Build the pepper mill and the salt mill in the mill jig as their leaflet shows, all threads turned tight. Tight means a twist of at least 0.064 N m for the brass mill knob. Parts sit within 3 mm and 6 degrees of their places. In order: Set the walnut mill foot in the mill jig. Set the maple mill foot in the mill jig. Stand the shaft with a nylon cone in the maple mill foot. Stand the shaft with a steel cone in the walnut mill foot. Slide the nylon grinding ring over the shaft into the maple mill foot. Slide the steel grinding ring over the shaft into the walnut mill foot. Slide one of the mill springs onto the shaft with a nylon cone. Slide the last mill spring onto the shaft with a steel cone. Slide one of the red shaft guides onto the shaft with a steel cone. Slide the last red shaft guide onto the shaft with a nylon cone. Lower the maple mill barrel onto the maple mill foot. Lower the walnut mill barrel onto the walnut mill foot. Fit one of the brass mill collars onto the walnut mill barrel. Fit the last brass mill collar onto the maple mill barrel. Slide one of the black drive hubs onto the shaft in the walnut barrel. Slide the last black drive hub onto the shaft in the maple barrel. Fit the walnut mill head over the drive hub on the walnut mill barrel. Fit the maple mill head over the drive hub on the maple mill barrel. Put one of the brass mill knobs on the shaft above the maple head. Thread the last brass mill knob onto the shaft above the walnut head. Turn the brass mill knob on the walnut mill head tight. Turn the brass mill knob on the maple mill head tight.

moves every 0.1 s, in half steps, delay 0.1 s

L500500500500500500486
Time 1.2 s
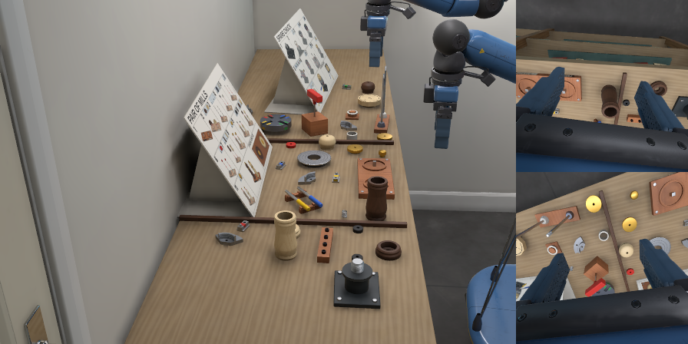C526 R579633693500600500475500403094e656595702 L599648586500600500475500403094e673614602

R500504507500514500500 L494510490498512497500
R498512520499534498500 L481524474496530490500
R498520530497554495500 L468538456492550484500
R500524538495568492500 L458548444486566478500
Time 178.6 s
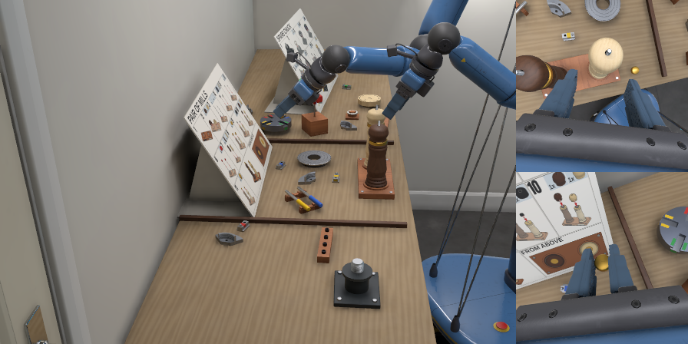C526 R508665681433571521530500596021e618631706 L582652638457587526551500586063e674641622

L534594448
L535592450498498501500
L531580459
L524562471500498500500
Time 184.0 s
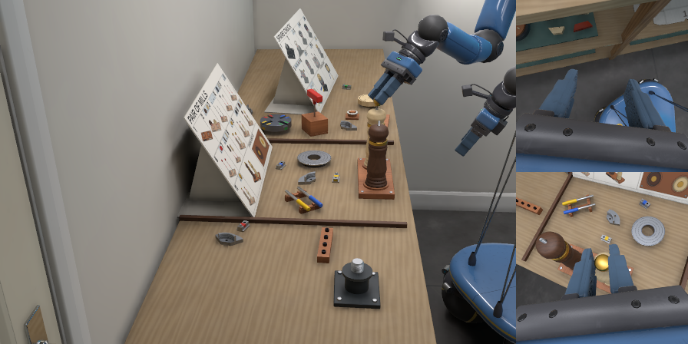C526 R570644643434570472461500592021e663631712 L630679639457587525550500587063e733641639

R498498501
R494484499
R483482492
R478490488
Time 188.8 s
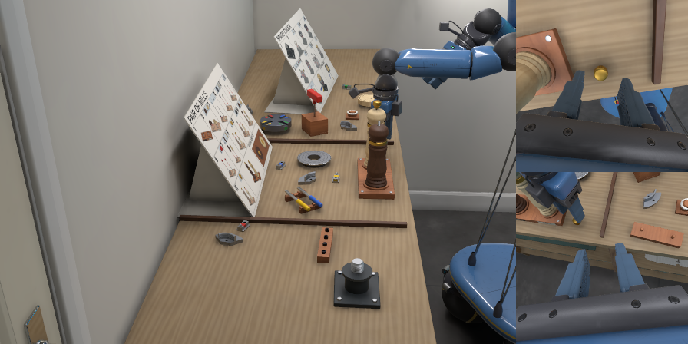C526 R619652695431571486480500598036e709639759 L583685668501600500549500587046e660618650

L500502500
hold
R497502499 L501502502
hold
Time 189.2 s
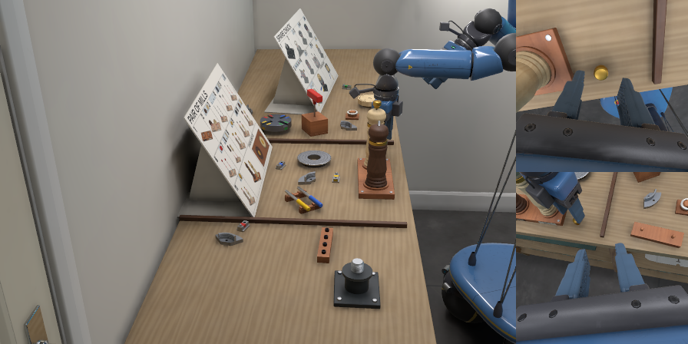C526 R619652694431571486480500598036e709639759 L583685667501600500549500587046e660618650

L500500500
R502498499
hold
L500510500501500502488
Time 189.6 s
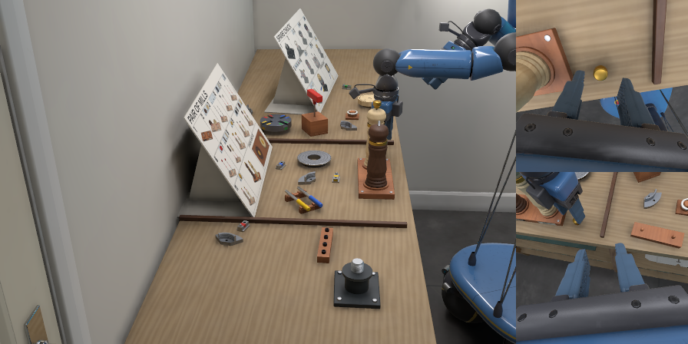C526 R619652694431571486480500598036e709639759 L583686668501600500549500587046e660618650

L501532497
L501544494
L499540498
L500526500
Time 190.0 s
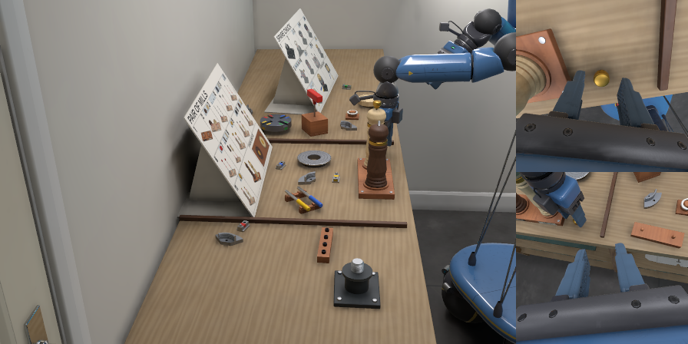C526 R619652694431571486480500598036e709639759 L583692667500600500549500587038e659617650

hold
L500502500
L500500500500500500477
hold
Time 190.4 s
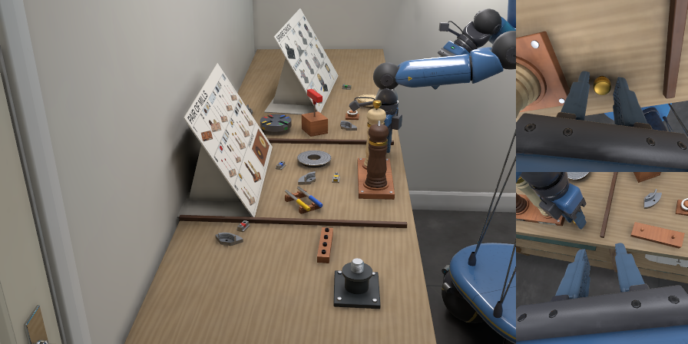C526 R619652694431571486480500598036e709639759 L583695667500600500549500587034e658616650

hold
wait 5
L501498502
hold
L500498500
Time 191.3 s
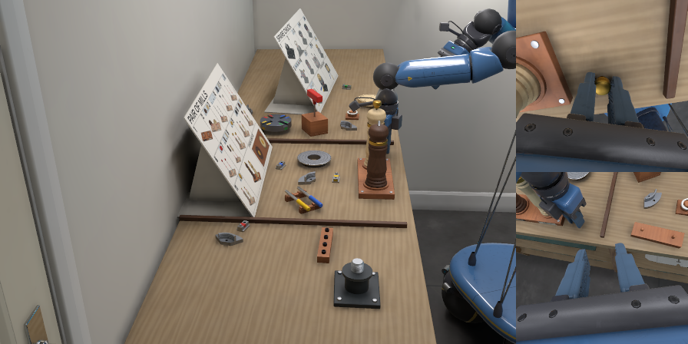C526 R619652694431571486480500598036e709639759 L583695667500600500549500587021e658616650

hold
hold
L506470498500498500500
L514440496
L534428486500492500500
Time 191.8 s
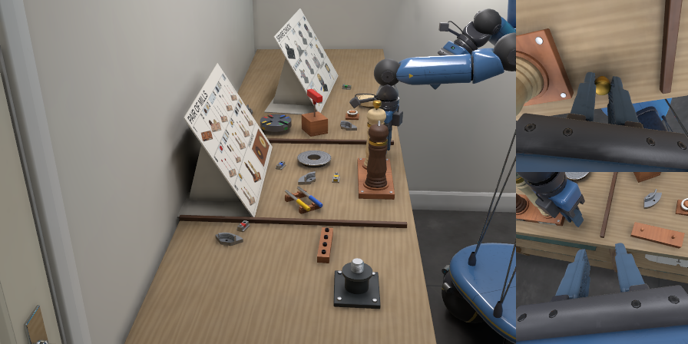C526 R619652694431571486480500598036e709639759 L583690667500600500549500587021e660618650

L555426475500486500500
L549426455501484497500
L526430432501482497500
L500440410499484498500
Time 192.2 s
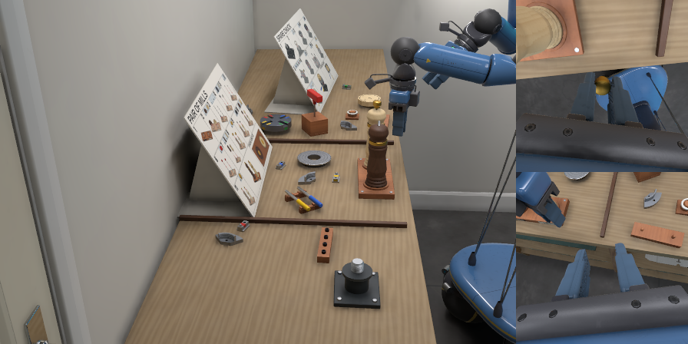C526 R619652694431571486480500598036e709639759 L593674659500600501540500592021e670626646

L480452392499486498500
L466456394499488498500
R500500500 L462454406500490500500
L455440432500490500500
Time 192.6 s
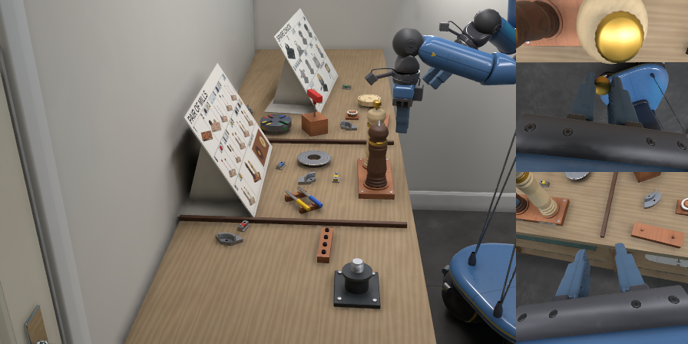C526 R619652694431571486480500598036e709639759 L588664638500600501530499595021e667624638

L444424460498486501500
L439422467498482501500
L441436462500478500500
L455458451500478500500
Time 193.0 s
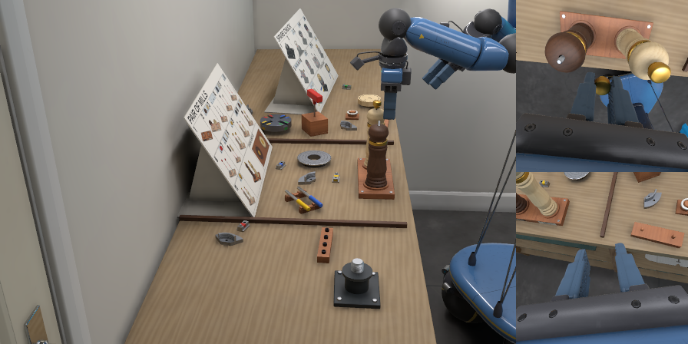C526 R619652694431571486480500598036e709639759 L576648627500600500519500598021e654613633

L473478442500480500500
L488490455500488500500
L497496481498496501500
hold
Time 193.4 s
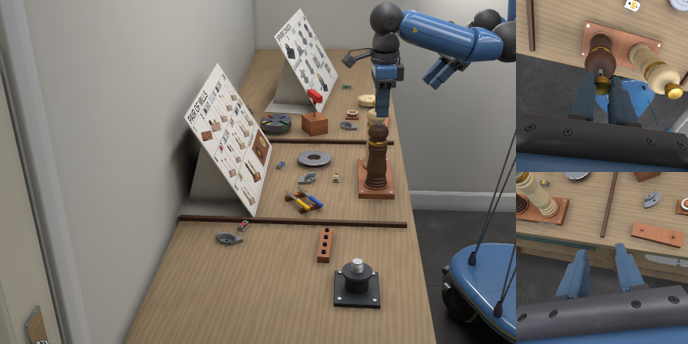C526 R619652694431571486480500598036e709639759 L570644617501600501507499600021e647604627

hold
hold
hold
L496504498
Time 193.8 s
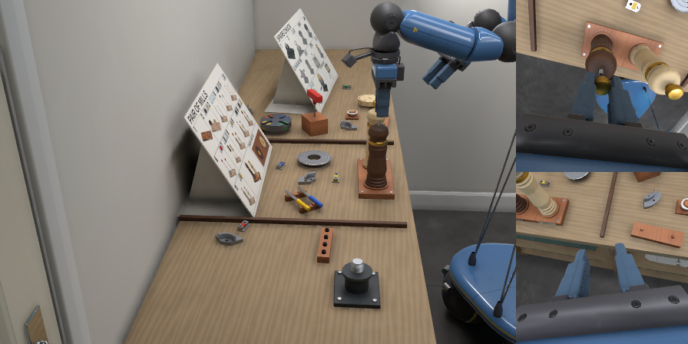C526 R619652695431571486480500598036e709639759 L570644617500600500507500600021e647604627

L492508498
L493510500
L498512501
L500514500
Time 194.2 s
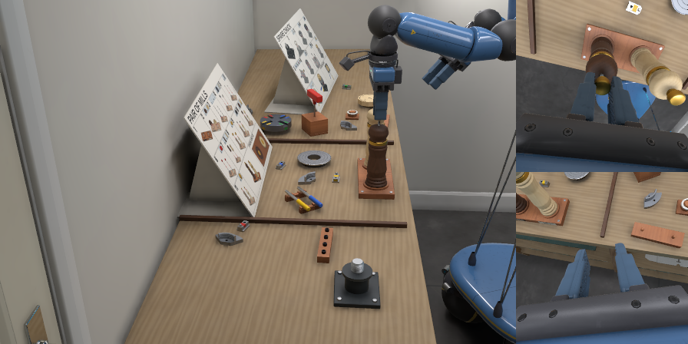C526 R619652694431571486480500598036e709639759 L569646617500600500507500600021e646603627

L500512500
L500508500
hold
hold
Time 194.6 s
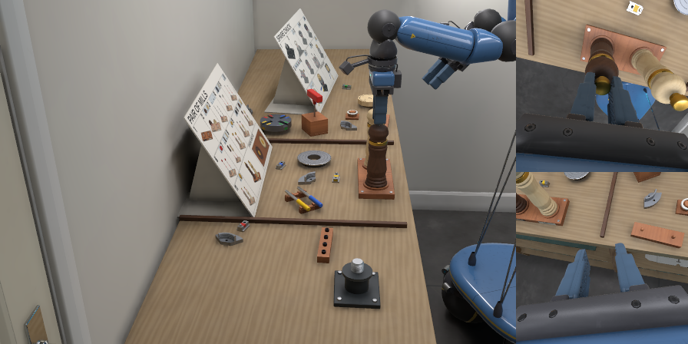C526 R619652694431571486480500598036e709639759 L569648617500600500507500600021e647604627

hold
L500498500500550500500
L500498500501600502500
L500498500501616502500
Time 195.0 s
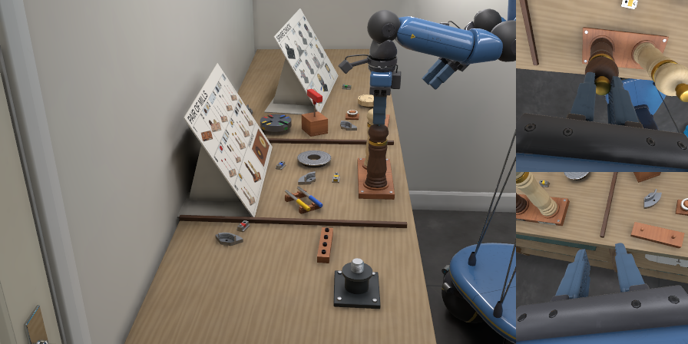C526 R619652694431571486480500598036e709639759 L569648617500600500533500594021e647604627

L501498502500616500500
L501498502500618500500
L500498500500618500500
L500498500500618500500
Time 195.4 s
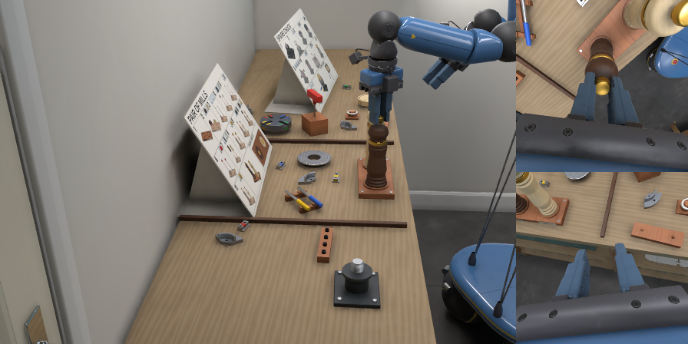C526 R619652694431571486480500598036e709639759 L569648617500600500594500534021e647604627

L500498500500620500500
L500498500500620500500
L500498500501618502500
L501498502501618502500
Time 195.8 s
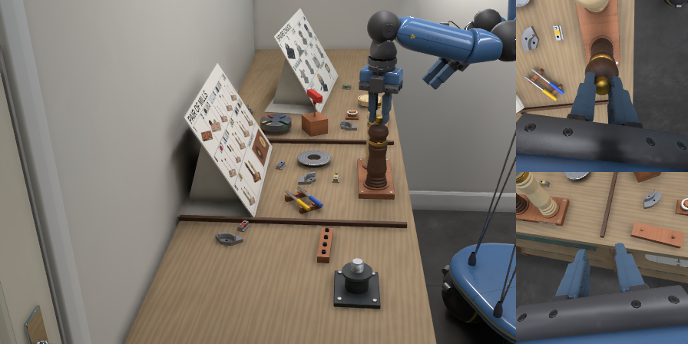C526 R619652694431571486480500598036e709639759 L569649617500600500585500447021e647604627

L501498502501618502500
L501498502500618500500
L500498500500618500500
L500498500501620502500
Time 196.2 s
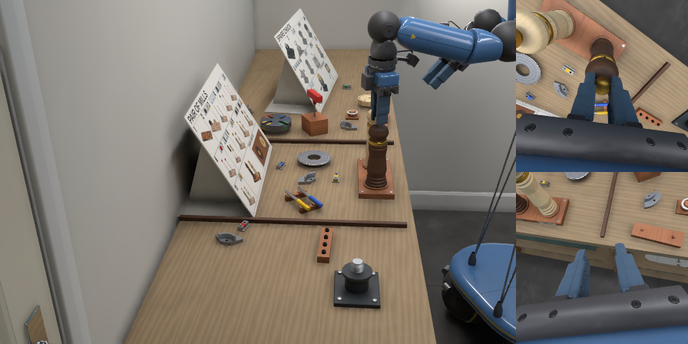C526 R619652694431571486480500598036e709639759 L569649617500600500512500401021e647604627

L501498502501618502500
L501498502500618500500
L501498502500618500500
L500498500500620500500
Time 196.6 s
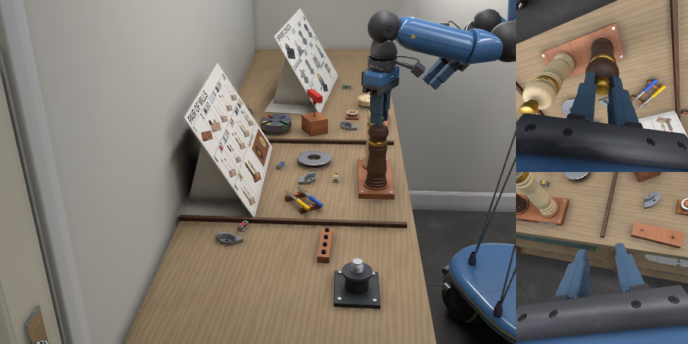C526 R619652694431571486480500598036e709639759 L569649617500600500430500429021e647604627

L500498500500620500500
L500498500501618502500
L500498500501618502500
L500498500500618500500
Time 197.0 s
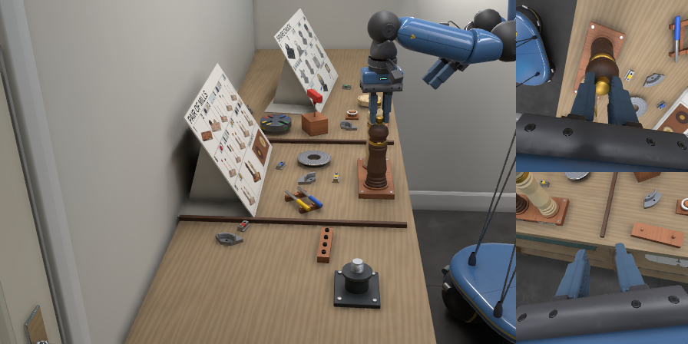C526 R619652694431571486480500598036e709639759 L569649617500600500401500511021e647604627

L501498502500618500500
L501498502501618502500
L501498502501610502510
L500498500501570502507
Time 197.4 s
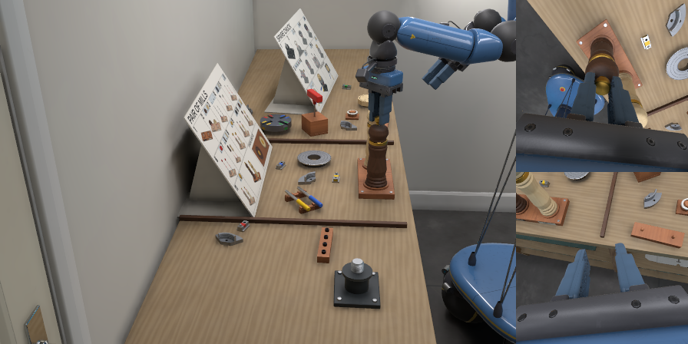C526 R619652694431571486480500598036e709639759 L569649617500600500446500584021e647604627

hold
L500498500500504500500
hold
hold
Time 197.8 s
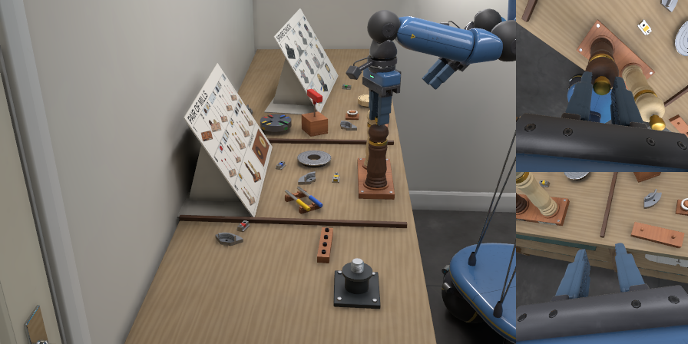C526 R619652694431571486480500598036e709639759 L569648617500600500465500594028e647604627

hold
hold
L502500499500450500500
L501500502500400500500
L501500502500384500500
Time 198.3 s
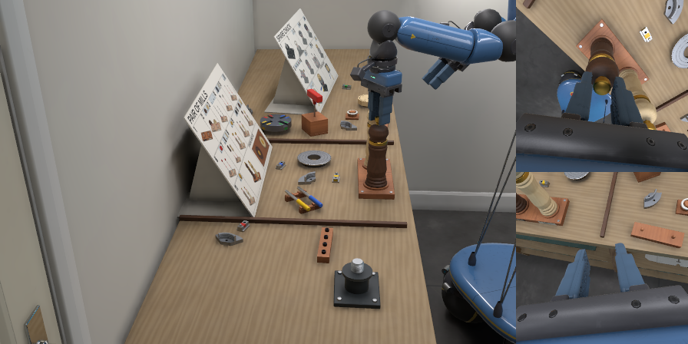C526 R619652694431571486480500598036e709639759 L569649617500600500442500581028e647604627

L500498500500382500500
L500498500500380500500
L500500500500382500500
L500500500500382500500
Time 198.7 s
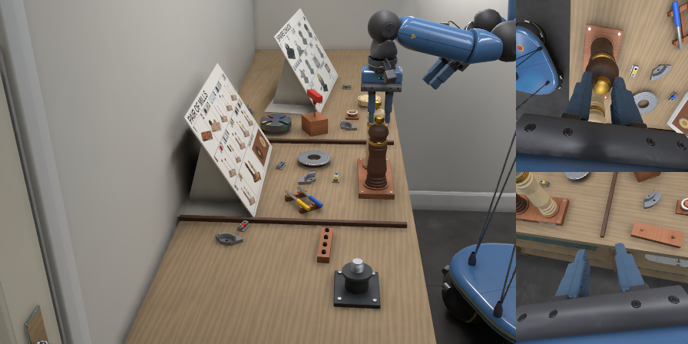C526 R619652694431571486480500598036e709639759 L569648617500600500400500505028e647604627

L500500500500380500500
L500498500500382500500
L501500502502382499500
L500500500502382499500
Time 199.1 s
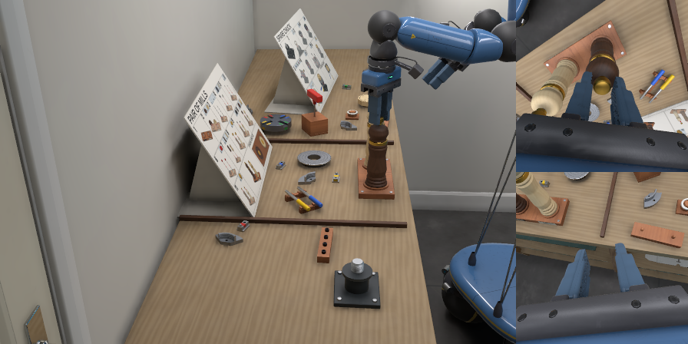C526 R619652694431571486480500598036e709639759 L569648617500600500434500425028e647604627

L502500499500382500500
L502498499500380500500
L500498500500380500500
L500498500500382500500
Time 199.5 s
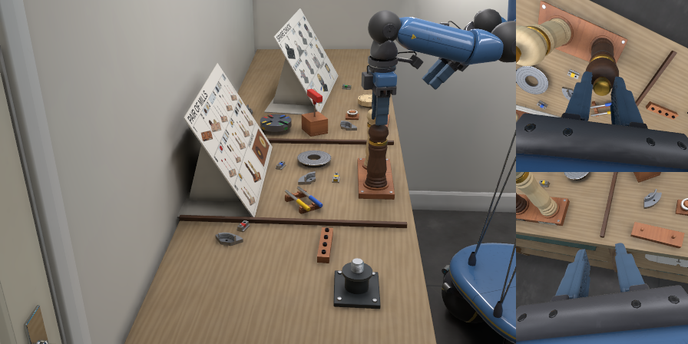C526 R619652694431571486480500598036e709639759 L569648617500600500518500402028e647604627

L501500502500382500500
L500500500502382499500
L500500500502382499500
L500500500500382500500
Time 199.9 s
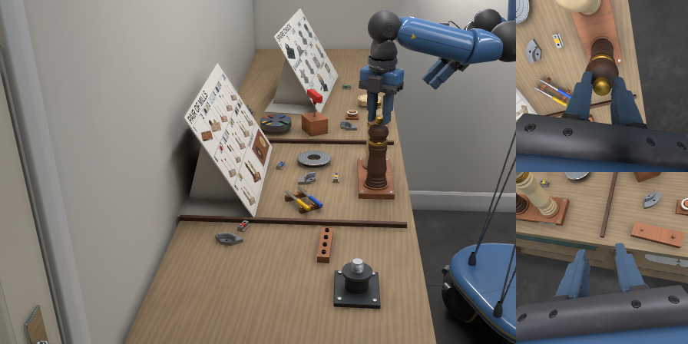C526 R619652694431571486480500598036e709639759 L569648617500600501588500453028e647604627

L500500500500382500500
L500498500500380500500
L500498500500380500500
L501500502500382500500
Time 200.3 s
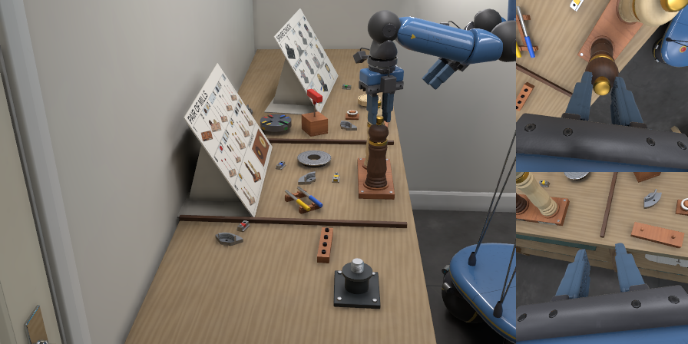C526 R619652694431571486480500598036e709639759 L569648617500600500592500540028e647604627

L501500502500382500500
L502500499500382500500
L502498499500390500486
L500498500500432500500
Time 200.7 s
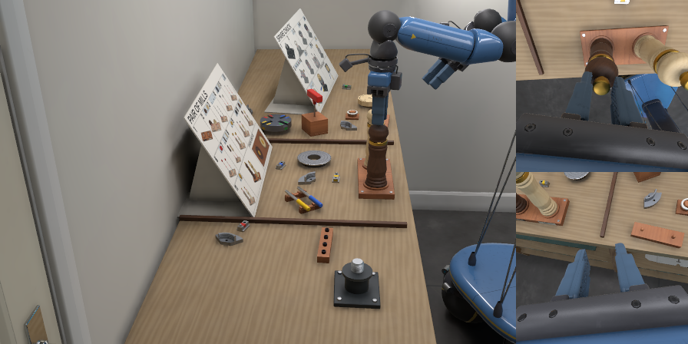C526 R619652694431571486480500598036e709639759 L569649617500600500527500596028e647604627

L500500500500476500500
L500500500500496500500
L500500500500508500500
L500500500500550500500
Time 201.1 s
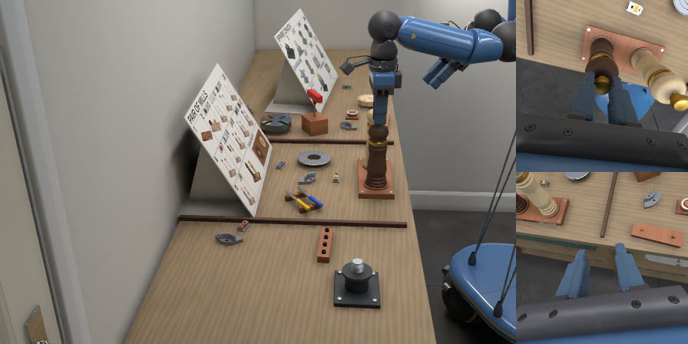C526 R619652694431571486480500598036e709639759 L569648617500600500508500600021e647604627

L500500500500594500500
L500500500500614500490
L500500500500618500500
L500500500500620500500
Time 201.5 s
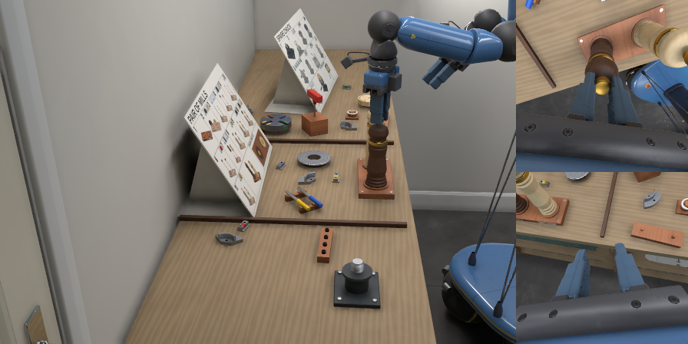C526 R619652694431571486480500598036e709639759 L569648617500600500570500572021e647604627

L500500500500620500500
L500500500500618500500
L500500500501618502500
L500500500501618502500
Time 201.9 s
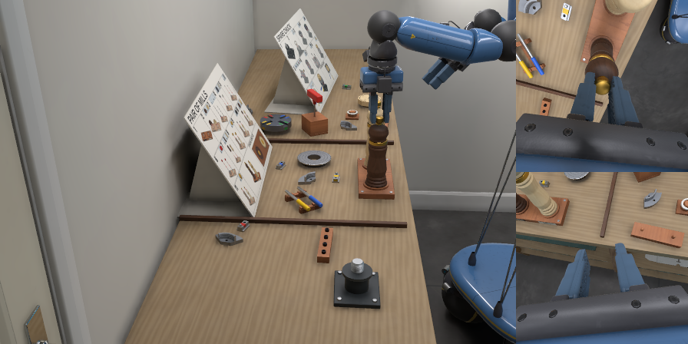C526 R619652694431571486480500598036e709639759 L569648617500600500599500490021e647604627

L501500502500618500500
L501500502500618500500
L500500500500620500500
L500500500500618500500
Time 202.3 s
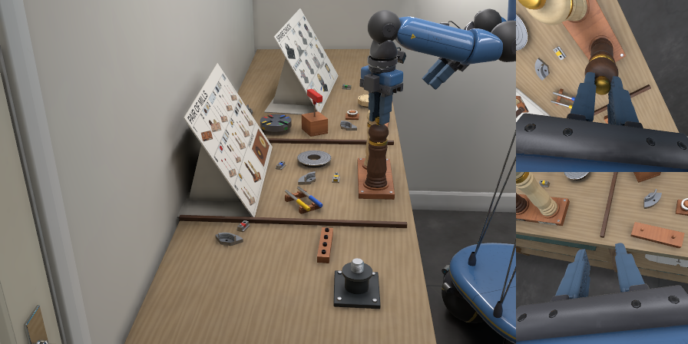C526 R619652694431571486480500598036e709639759 L569649617500600500554500416021e647604627

L500500500501618502500
L500500500501618502500
L501500502500618500500
L501500502500620500500
